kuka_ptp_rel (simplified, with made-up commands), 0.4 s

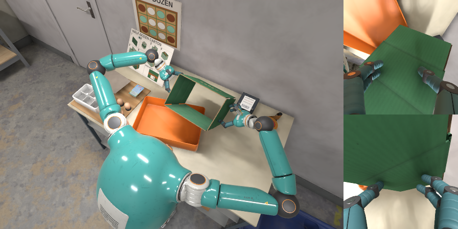R joints 85 89 -35 116 123 -59 48, 480 -148 290, 25 73 -64, 96 -9 27, 74, tips 0 -45 145, 12 51 145, -12 42 146. L joints 127 94 -87 110 -38 57 23, 480 156 290, 13 -72 -68, 96 -9 27, 77, tips 0 45 145, 12 -45 147, -12 -52 146. Torso joints 405. Base. Camera -131 -283 1117, 44 36 -83, 63 -78 -1

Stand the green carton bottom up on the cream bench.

R: PTP_REL {A1 -0.31, A2 0.39, A3 0.28, A4 0.21, A5 0.58, A6 0.03, A7 -0.08}
R: GRIP(71.2)
L: PTP_REL {A1 0.09, A2 0.11, A3 0.07, A4 0.35, A5 0.03, A6 0.09, A7 0.41}
L: GRIP(74.8)
SET_base({forward -0.4, left -0.2, turn_left 0.01})
